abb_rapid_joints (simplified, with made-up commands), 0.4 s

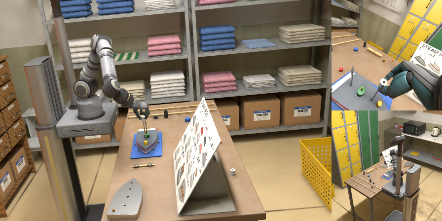R joints 17 28 -51 108 -112 -74 90, 361 -258 164, 0 35 -94, 100 0 0, 5, tips 13 27 104, 13 52 105, 6 38 53. Torso joints 576. Base. Camera 504 -1649 728, -2 93 -36, 100 -1 -9
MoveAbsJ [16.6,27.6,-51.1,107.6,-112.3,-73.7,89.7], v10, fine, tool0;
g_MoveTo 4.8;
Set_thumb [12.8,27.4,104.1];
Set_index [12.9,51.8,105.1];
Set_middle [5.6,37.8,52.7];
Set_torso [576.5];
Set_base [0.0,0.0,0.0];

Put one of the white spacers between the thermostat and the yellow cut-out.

MoveAbsJ [17.7,29.8,-49.7,108.4,-110.1,-72.8,87.1], v30, fine, tool0;
g_MoveTo 0.0;
Set_thumb [13.8,36.5,101.5];
Set_index [14.2,42.1,102.0];
Set_middle [5.6,37.8,52.6];
Set_base [0.3,-0.1,0.0];
